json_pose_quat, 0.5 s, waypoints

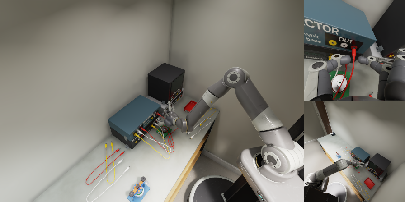R 440 -576 133, 38 -81 -44, -77 -54 34, 18, tips 0 -22 158, 30 122 159, 0 19 160, -30 122 160. Base. Camera 671 211 1017, -15 -73 -67, -98 20 -1
{"arm": {"position": [0.440, -0.576, 0.133], "rotation": [0.365, 0.792, -0.308, 0.381], "gripper": 0.018, "thumb": [0.000, -0.022, 0.158], "index": [0.030, 0.122, 0.159], "middle": [0.000, 0.019, 0.160], "ring": [-0.030, 0.122, 0.160]}, "base": [0.000, 0.000, 0.000]}

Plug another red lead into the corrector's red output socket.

{"arm": {"position": [0.441, -0.575, 0.133], "gripper": 0.009, "thumb": [0.000, -0.017, 0.158], "index": [0.030, 0.125, 0.157], "middle": [0.000, 0.014, 0.160], "ring": [-0.030, 0.125, 0.157]}}
